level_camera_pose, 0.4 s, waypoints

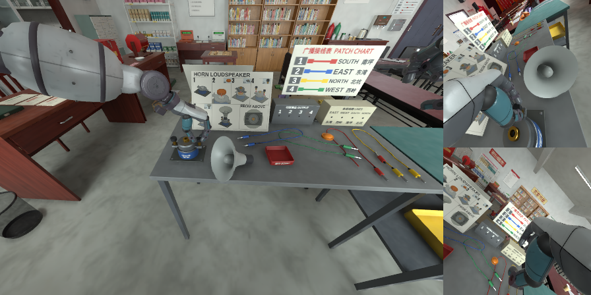R 461 129 348, 19 91 38, 1 -39 92, 40, tips 22 17 145, 22 99 147, 9 54 93. L -97 376 487, 0 100 -1, -91 -1 -42, 14, tips 20 -41 152, 31 -74 154, 5 -75 154. Base. Camera 1273, 0 66 75, 100 0 0
R615532337519591538501461592040t500500500i500500500m500500500 L476594372500600499409499458014t500500500i500500500m500500500 B500500500

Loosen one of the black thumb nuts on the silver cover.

Rt499500500i499500499m500500501 L476594372499600499427499432000t507463484i498522491m501511495
